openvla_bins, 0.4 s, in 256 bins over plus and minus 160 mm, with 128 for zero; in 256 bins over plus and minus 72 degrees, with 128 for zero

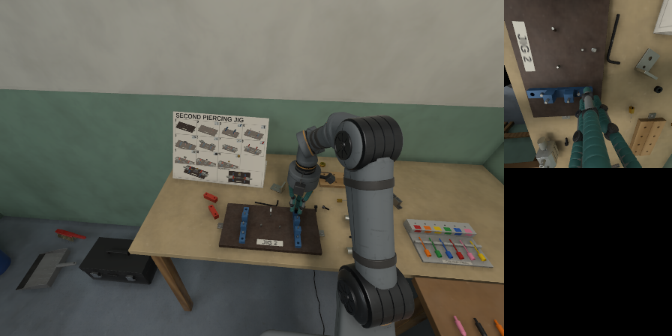R 166 150 821, 0 75 66, -62 -52 59, 17. Base. Camera 711, 0 -75 -66

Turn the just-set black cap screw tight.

128 132 131 128 98 102 33 128 128 128
